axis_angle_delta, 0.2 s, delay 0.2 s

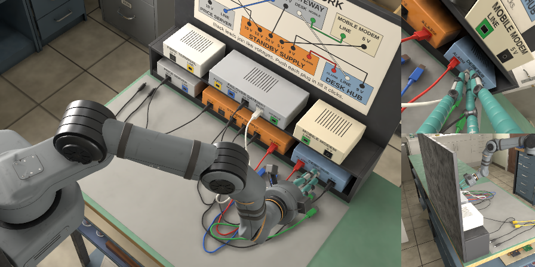R 671 -377 59, 93 -3 -37, 37 -1 93, 16. Base. Camera -140 -593 1257, 48 36 -80, 64 -77 4

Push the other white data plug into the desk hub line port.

position: 1.6 0.0 -0.1; rotation: 0.44 0.90 0.00 0.5; gripper: 0.0
base: 0.0 0.0 0.0
